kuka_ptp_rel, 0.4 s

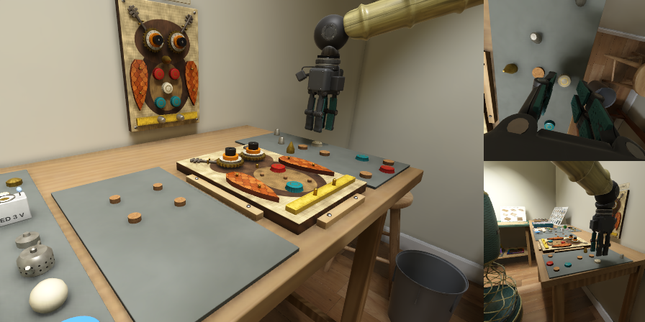R joints 146 55 25 100 -63 -72 29, 708 -479 850, 0 0 -100, -8 -100 0, 39. Torso joints 425. Camera 288 202 1008, 69 -64 -34, -67 -74 3

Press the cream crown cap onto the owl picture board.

PTP_REL {A1 -0.32, A2 0.00, A3 -0.18, A4 -0.04, A5 -0.08, A6 0.42, A7 0.15}
